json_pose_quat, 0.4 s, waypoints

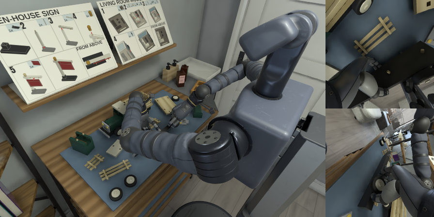R 412 -99 105, 45 2 -89, -3 100 1, 53, tips 18 14 124, 24 82 125, 6 82 125, -10 43 56, -22 42 51. L 449 5 63, -90 -2 -43, -43 0 90, 65, tips 15 -5 124, 24 -85 125, 6 -86 125, -10 -43 56, -22 -42 51. Base. Camera -21 541 820, 49 -60 -63, -75 -66 5
{"right": {"position": [0.412, -0.099, 0.105], "rotation": [0.232, -0.015, 0.973, 0.007], "gripper": 0.053, "thumb": [0.018, 0.014, 0.124], "index": [0.024, 0.082, 0.125], "middle": [0.006, 0.082, 0.125], "ring": [-0.010, 0.043, 0.056], "little": [-0.022, 0.042, 0.051]}, "left": {"position": [0.449, 0.005, 0.063], "rotation": [0.382, 0.604, -0.593, -0.371], "gripper": 0.065, "thumb": [0.015, -0.005, 0.124], "index": [0.024, -0.085, 0.125], "middle": [0.006, -0.086, 0.125], "ring": [-0.010, -0.043, 0.056], "little": [-0.022, -0.042, 0.051]}, "base": [0.000, 0.000, 0.000]}

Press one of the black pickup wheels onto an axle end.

{"right": {"position": [0.413, -0.099, 0.104], "gripper": 0.076, "thumb": [0.015, -0.002, 0.123], "index": [0.024, 0.089, 0.125], "middle": [0.006, 0.090, 0.125], "ring": [-0.010, 0.040, 0.063], "little": [-0.022, 0.041, 0.055]}, "left": {"position": [0.449, 0.005, 0.060], "rotation": [0.381, 0.605, -0.593, -0.370], "gripper": 0.051, "thumb": [0.019, -0.057, 0.110], "index": [0.022, -0.061, 0.122], "middle": [0.006, -0.063, 0.120], "ring": [-0.010, -0.042, 0.056]}, "base": [0.000, 0.000, 0.001]}
